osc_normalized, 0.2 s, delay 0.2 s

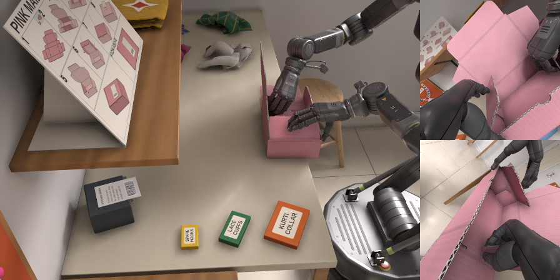R 483 -105 818, 35 -6 -93, 22 98 2, 0, tips 15 37 124, 21 50 123, 5 50 124, -12 50 121, -27 50 109. L 439 97 890, 44 0 -90, -89 16 -43, 96, tips 16 11 123, 21 -101 126, 4 -107 125, -13 -107 122, -28 -104 102. Base. Camera 784 1086 1750, -4 -75 -66, -100 7 -2

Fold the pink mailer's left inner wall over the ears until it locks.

[0.000, 0.000, 0.000, 0.000, 0.000, 0.000, 0.99, 0.000, 0.000, 0.000, 0.000, 0.000, 0.000, 0.000, 0.000, 0.000, 0.000, 0.000, 0.000, 0.000, 0.000, 0.000, -0.021, 0.029, -0.015, 0.063, 0.098, -0.182, -0.99, 0.000, 0.000, 0.000, -0.003, -0.007, -0.008, 0.000, 0.000, 0.000, 0.000, 0.000, 0.000, 0.000, 0.000, 0.000, 0.000, 0.000, 0.000]
